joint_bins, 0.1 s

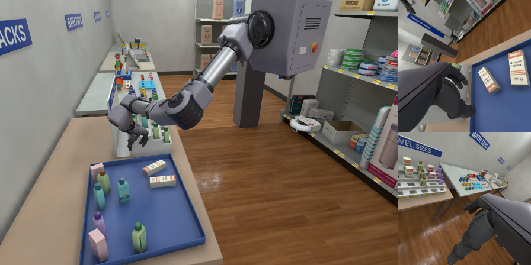R joints 24 37 132 -141 110 -155, 433 -248 468, 0 0 -100, 100 0 0, 96, tips 15 -12 123, 26 105 124, 5 106 125, -16 106 122, -40 102 103. L joints -9 52 92 89 -63 -99, 401 463 180, 33 5 -94, -14 99 0, 50, tips 15 -14 125, 23 -79 126, 5 -79 125, -11 -40 66, -27 -38 59. Torso joints 756. Base. Camera -492 954 742, 63 -63 -44, -70 -72 3

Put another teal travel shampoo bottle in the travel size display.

128 128 128 128 128 128 255 128 128 128 128 128 128 128 128 128 128 128 128 128 128 128 130 132 110 139 114 104 133 128 128 128 128 128 128 128 128 128 128 128 128 128 128 128 128 128 128 128
